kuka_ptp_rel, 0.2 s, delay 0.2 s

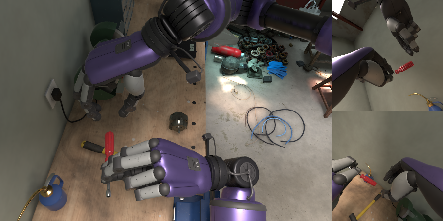R joints 68 48 -51 122 51 -84 51, 758 -257 390, 16 9 -98, 97 19 18, 45, tips 26 46 217, 41 117 220, 11 118 219, -17 70 115, -37 69 104. L joints 42 -1 -79 102 -68 -97 69, 723 -92 352, 92 21 -34, -33 -7 -94, 1, tips 26 -67 217, 41 -93 220, 10 -95 219, -17 -76 97, -39 -73 89. Torso joints 616. Camera 588 149 981, 2 -58 -81, -100 -8 3

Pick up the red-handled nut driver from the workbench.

R: PTP_REL {A1 -0.05, A2 -1.76, A3 -0.81, A4 0.28, A5 -1.51, A6 -0.97, A7 1.34}
R: GRIP(45.6)
L: PTP_REL {A1 -0.01, A2 0.07, A3 0.04, A4 0.04, A5 0.04, A6 0.02, A7 0.04}
L: GRIP(0.0)
